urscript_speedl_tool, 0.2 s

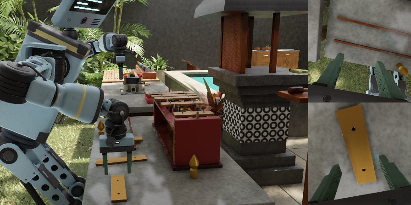R -127 439 937, 0 100 1, -99 0 -15, 66. L -195 226 1729, 0 100 -1, 14 -1 -99, 54. Base. Camera 506, 0 22 98, 100 1 0

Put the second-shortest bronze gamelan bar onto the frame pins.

speedl(in_tool([0.013, 0.001, 0.058, 0.00, 0.00, 0.00]), a=5) # right
rq_move(103) # right
speedl(in_tool([0.000, 0.000, 0.000, 0.00, 0.00, 0.00]), a=5) # left
rq_move(130) # left
set_base([0.000, 0.000, 0.00])
